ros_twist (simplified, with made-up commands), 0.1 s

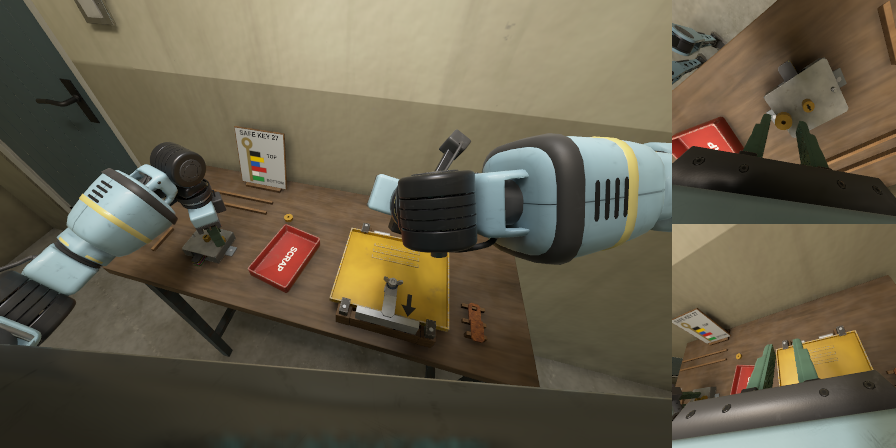R 461 -78 1101, 76 0 -65, -16 -97 -19, 26. L 503 326 912, -1 -1 -100, 84 54 -1, 36. Base. Camera 116 6 1421, 66 5 -75, 7 -100 0

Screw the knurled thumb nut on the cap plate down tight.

right_twist: {linear: {x: 0.000, y: 0.000, z: 0.000}, angular: {x: 0.00, y: 0.00, z: 0.00}}
right_gripper: {position: 0.026}
left_twist: {linear: {x: 0.000, y: -0.003, z: -0.001}, angular: {x: -0.01, y: -0.01, z: 1.92}}
left_gripper: {position: 0.036}
cmd_vel: {linear: {x: 0.000, y: 0.000}, angular: {z: 0.00}}
